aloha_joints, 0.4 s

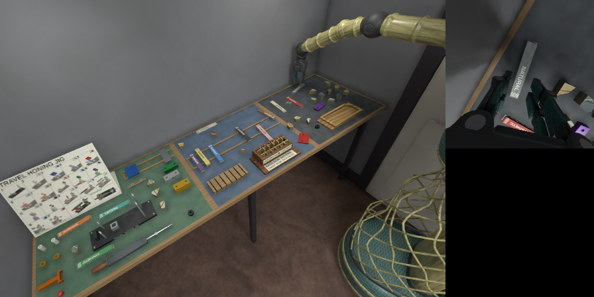R joints 93 17 -10 36 9 -57 -109, 955 -551 77, 0 -2 -100, -100 7 0, 38. Torso joints 826. Base. Camera 415 940 954, 49 -52 -71, -80 -59 -11
[1.616, 0.302, -0.170, 0.628, 0.159, -0.988, -1.896, 0.34, 0.826, 0.000, 0.000, 0.000]

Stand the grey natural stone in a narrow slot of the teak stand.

[1.616, 0.298, -0.170, 0.634, 0.161, -0.980, -1.888, 0.34, 0.825, 0.000, 0.000, 0.000]
